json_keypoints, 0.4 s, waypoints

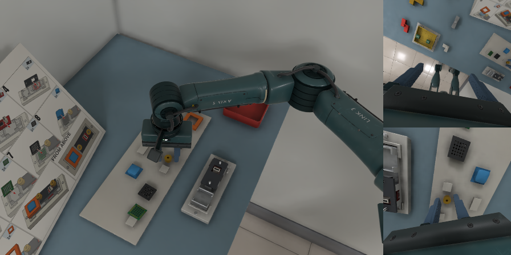R 521 -363 26, 0 0 -100, 98 20 0, 31. L 507 89 329, 0 0 -100, 0 -100 0, 110. Base. Camera 393 62 739, 10 -59 -80, -98 -22 4
{"right": {"points": [521.2, -363.2, 146.4, 496.2, -367.9, 26.4, 546.6, -357.7, 26.5]}, "left": {"points": [507.2, 88.5, 448.5, 507.4, 23.5, 328.5, 507.3, 153.5, 328.5]}, "base": [0.0, 0.0, 0.000]}

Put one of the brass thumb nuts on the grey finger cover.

{"right": {"points": [521.2, -363.2, 145.5, 511.5, -364.8, 25.5, 531.4, -360.8, 25.6]}}
